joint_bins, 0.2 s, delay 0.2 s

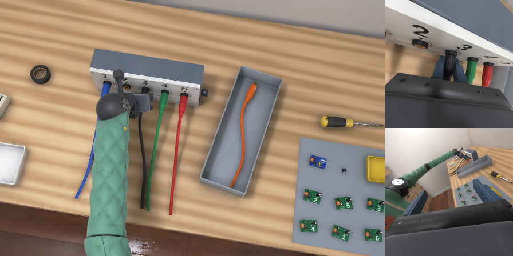R joints 29 26 -6 133 -74 75 -5, 548 -93 338, -4 99 -11, 95 0 -30, 110. L joints 42 83 -47 70 -67 53 -16, 745 901 71, 58 -20 -79, 6 -96 29, 21. Torso joints 605. Camera 252 672 1280, 33 5 -94, 22 -98 2

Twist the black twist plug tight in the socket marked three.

128 128 128 128 128 128 128 255 129 131 124 140 90 121 146 23 128
